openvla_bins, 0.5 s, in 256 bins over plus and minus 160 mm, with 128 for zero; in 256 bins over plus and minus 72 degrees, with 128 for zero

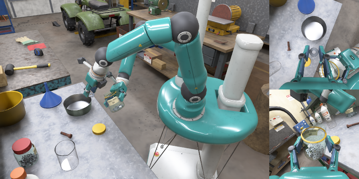R -98 56 894, -15 51 -85, -86 36 36, 70. L -201 9 873, -40 55 74, 61 -44 66, 30. Camera 657, 0 -83 -56

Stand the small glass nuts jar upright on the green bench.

113 115 119 107 140 102 159 165 110 135 130 123 127 71
